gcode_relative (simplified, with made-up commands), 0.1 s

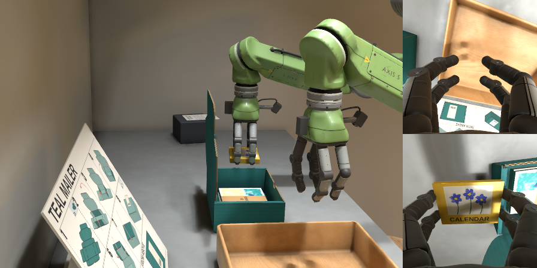R 510 -201 94, 0 -1 -100, 13 99 -1, 94, tips 19 -57 148, 18 53 147, -18 54 147, -18 -56 146. L 458 257 165, 0 0 -100, -27 96 0, 34, tips 18 25 147, 18 -25 147, -18 -25 147, -18 25 146. Base. Camera 767 1185 517, -10 -96 -26, -99 10 2

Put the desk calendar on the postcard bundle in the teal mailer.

T1 G91 G1 X3.4 Y22.9 Z1.7 A0.0 B0.1 C0.5 S79.2
T2 G91 G1 X0.1 Y0.3 Z-0.1 A0.0 B0.0 C0.0 S34.6
